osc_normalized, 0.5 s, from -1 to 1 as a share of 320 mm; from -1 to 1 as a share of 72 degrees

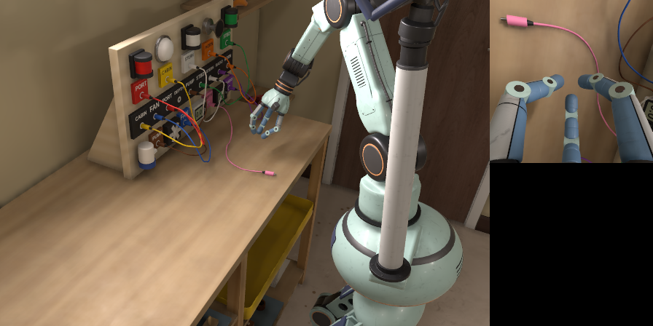R 416 -206 98, 29 37 -89, 94 -27 19, 22, tips 0 -19 147, 16 9 147, -17 10 146. Base. Camera -103 1043 877, 34 -76 -56, -90 -44 4

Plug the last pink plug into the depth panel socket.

[-0.115, 0.203, -0.040, -0.233, 0.306, 0.280, 0.68, 0.000, 0.000, 0.000, 0.000, 0.000, 0.000, 0.000, 0.000, 0.000, 0.000, 0.000, 0.000]
